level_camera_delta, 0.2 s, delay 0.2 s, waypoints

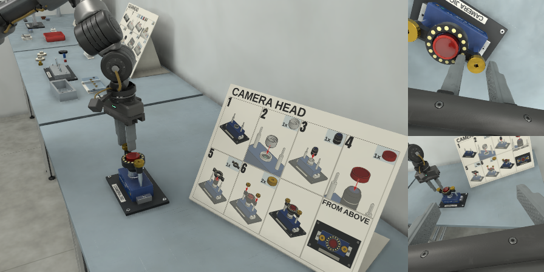R -317 241 428, 70 30 65, 67 6 -74, 110. L -196 477 897, 0 100 0, -69 0 72, 32. Camera 1414, 0 45 89, 100 0 0

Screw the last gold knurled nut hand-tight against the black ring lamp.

R500500500 L499488501499476500500
